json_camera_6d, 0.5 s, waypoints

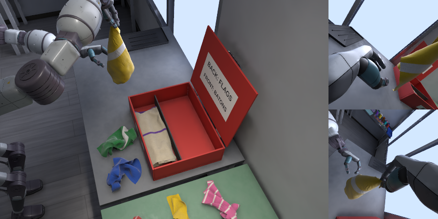R -240 -405 1365, 27 63 73, -8 -74 66, 0, tips 19 55 151, 28 67 155, 6 63 152. L -337 -275 1661, 66 70 -28, -74 53 -42, 36, tips 21 -30 153, 30 -86 154, 6 -87 155. Base. Camera 1254, 0 -63 -78
{"right": {"position": [-0.240, -0.405, 1.365], "rotation": [-0.960, 0.235, 0.149, -0.079, -0.744, 0.663], "gripper": 0.000, "thumb": [0.019, 0.055, 0.151], "index": [0.028, 0.067, 0.155], "middle": [0.006, 0.063, 0.152]}, "left": {"position": [-0.337, -0.275, 1.661], "rotation": [0.148, -0.480, -0.865, -0.737, 0.529, -0.420], "gripper": 0.036, "thumb": [0.021, -0.030, 0.153], "index": [0.030, -0.086, 0.154], "middle": [0.006, -0.087, 0.155]}, "base": [0.000, 0.000, 0.000]}

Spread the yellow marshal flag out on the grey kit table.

{"right": {"position": [-0.240, -0.412, 1.355], "rotation": [-0.960, 0.231, 0.157, -0.080, -0.766, 0.638], "gripper": 0.000, "thumb": [0.025, 0.077, 0.141], "index": [0.029, 0.047, 0.146], "middle": [0.007, 0.058, 0.150]}, "left": {"position": [-0.337, -0.236, 1.653], "rotation": [0.120, -0.519, -0.846, -0.703, 0.558, -0.442], "gripper": 0.036, "thumb": [0.021, -0.030, 0.153], "index": [0.029, -0.086, 0.154], "middle": [0.006, -0.087, 0.155]}, "base": [0.000, 0.000, 0.000]}
